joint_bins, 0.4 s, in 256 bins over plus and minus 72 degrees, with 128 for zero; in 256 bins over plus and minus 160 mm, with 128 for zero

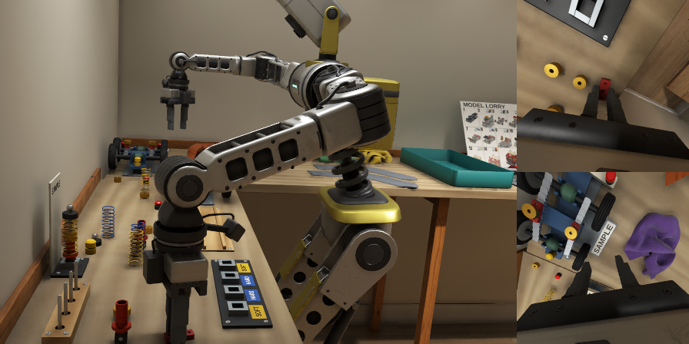R joints 112 74 -111 88 -84 90 -124, 430 -459 151, 0 0 -100, -68 -73 0, 44. L joints 65 87 -85 67 -84 71 -2, 335 633 14, 0 0 -100, -32 95 0, 15. Torso joints 372. Base. Camera 291 1311 384, -8 -98 -21, -100 6 7

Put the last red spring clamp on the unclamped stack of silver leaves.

128 128 128 128 128 128 128 102 135 132 136 133 123 141 130 1 128 128 128 128
